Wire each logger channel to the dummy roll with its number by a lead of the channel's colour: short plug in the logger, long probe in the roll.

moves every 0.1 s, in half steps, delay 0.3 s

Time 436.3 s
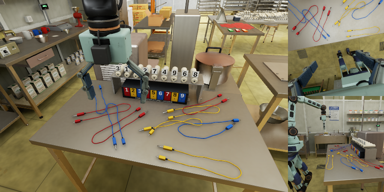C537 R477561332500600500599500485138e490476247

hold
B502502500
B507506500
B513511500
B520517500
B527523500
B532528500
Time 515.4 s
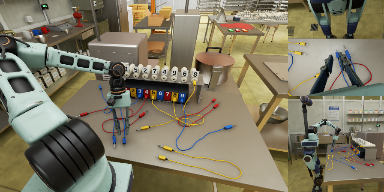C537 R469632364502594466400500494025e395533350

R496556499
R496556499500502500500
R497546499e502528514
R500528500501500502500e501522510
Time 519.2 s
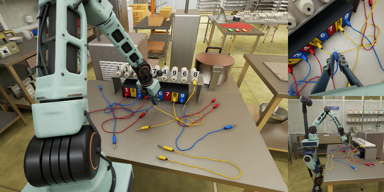C537 R512628412523592532582499443014e459495350

R505546515
R499534504501498502500
R498518501
hold
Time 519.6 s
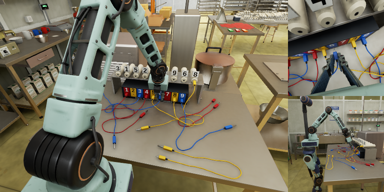C537 R520633425511592539597499476014e481502353

hold
hold
hold
R497504503498498501500
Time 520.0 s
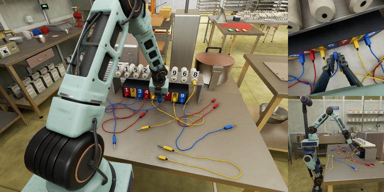C537 R520637425510592539597499476014e483503354

R496506508496496501500
R499504511
R502500512e485508513
R502500514e485508513
R504500518e491510511
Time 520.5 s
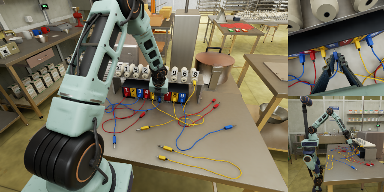C537 R519638426509592537598500478014e482505356

R504500520e495510510
R504500526
R505500528504500499500
R506498532
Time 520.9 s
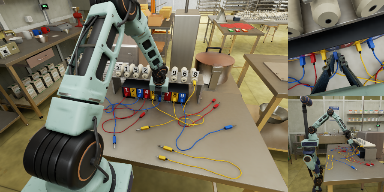C537 R520637429508593537598500478014e479507358

R507498534506500498500
R506498536
R506498538508500497500
hold
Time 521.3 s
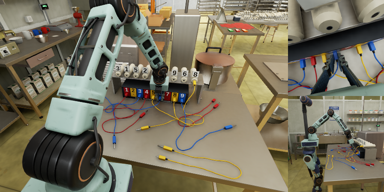C537 R520637431508593536597500478014e478508360

R506498530
R502498520508500497500
R502500512506500498500
R500500506504498499500
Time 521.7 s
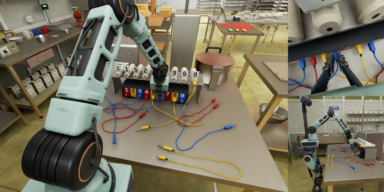C537 R520637431508593536597500478014e478508360

R499500504
hold
R500500506502500499500
hold
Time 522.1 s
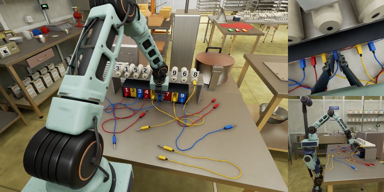C537 R520637431508593537597500478014e479508359

hold
R500500500500500500500
hold
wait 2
R501500502500500500511
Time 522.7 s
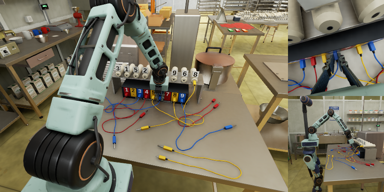C537 R520638431509593537597500478014e479507359

R499500504
R499500504502500499500
hold
hold
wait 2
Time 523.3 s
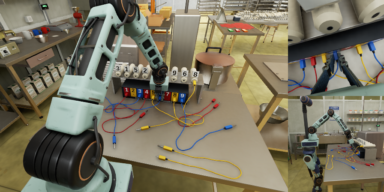C537 R520638431509592537597500477014e479507359

R502500499
hold
hold
hold
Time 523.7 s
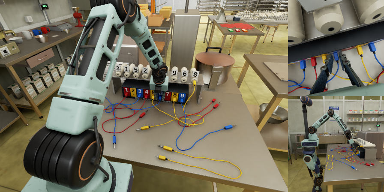C537 R520637431509592538597500478025e479507359

R498482494
R499462485501500502500
R513442470501502502500
R534434455500506500500
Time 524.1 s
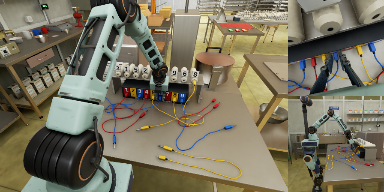C537 R520636431509592538597500478025e479507358

R557438443500510500500
R578448436502512499500
R589458437502514499500
R593458442502514499500
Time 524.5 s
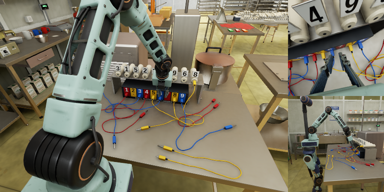C537 R527623422510592538596500473025e478497349

R596460447502514499500
R602462452502516499500e523498486
R605468459502516499500
R606474465501516497500
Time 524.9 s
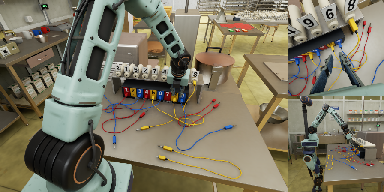C537 R544615410514591539594500465025e483494342

R612490469501518497500
R610510476502516499500
R609538485501516497500
R599556495503514497500
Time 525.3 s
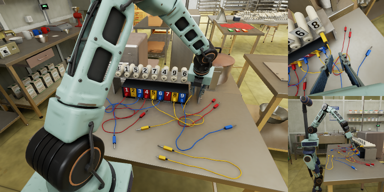C537 R567608401519591538589500454025e489495340

R589568509503514497500
R581572522503512497500
R566564546503508497500
R551550565501506497500
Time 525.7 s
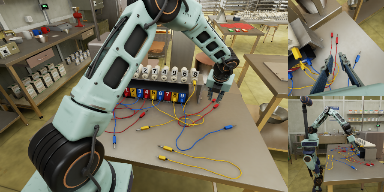C537 R592619399524590536582501443025e506509345

R533532582501504497500
R521522590
R514512588
R509510585
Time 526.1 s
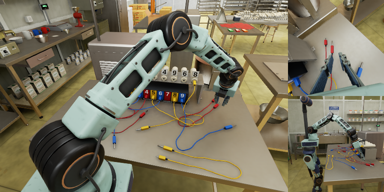C537 R603629408526590535580500440025e513524351

R505506572
R503504547
R502500525
hold
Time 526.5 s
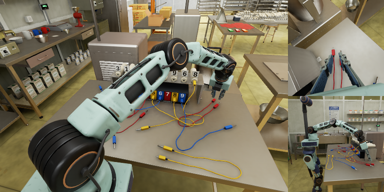C537 R606632428527590535579500439025e516545358

R501500502
hold
R500504500
R500518500502502499500
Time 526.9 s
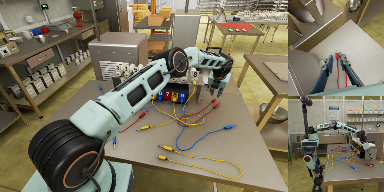C537 R607632431527589535579500439025e517549358

R502536499
R502550499
R502552499
R500540500
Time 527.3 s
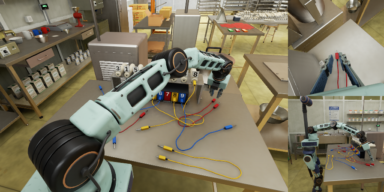C537 R607636431528589536579500438025e517550359

R497526499
R500510500
hold
hold
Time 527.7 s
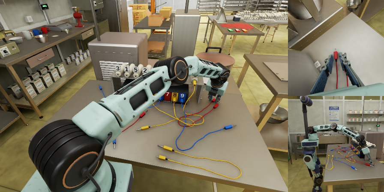C537 R607645431528589536579500438025e518556359

R500506500500500500490
R500506500500500500490
R500506500500500500490
R500504500500500500482
hold
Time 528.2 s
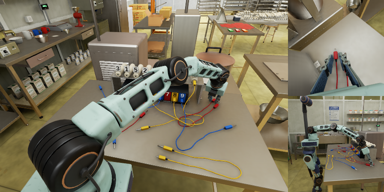C537 R607645431528589536579500438018e518556359

hold
hold
hold
R500484500e493492504
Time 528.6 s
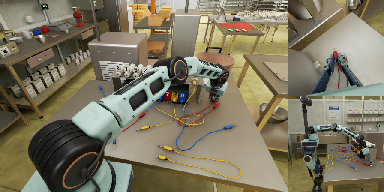C537 R607645431528589537579500438014e518556359

R499460498
R499428490
R499412471
R494428437
R487458403
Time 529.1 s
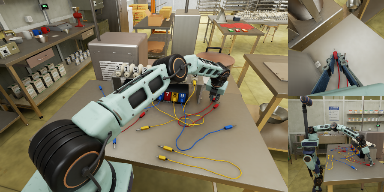C537 R607639431528589537579500438014e516549359

R477478385
R469480388498498501500e483406455
R449474397497494503500
R433468411497492503500
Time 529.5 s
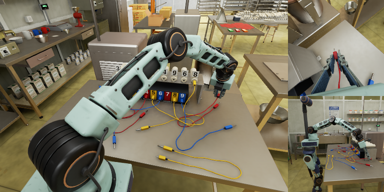C537 R605626415529588537579500439014e513526352

R414464429499490503500
R402462450499486503500
R391464471499484503500
R387470489499482503500
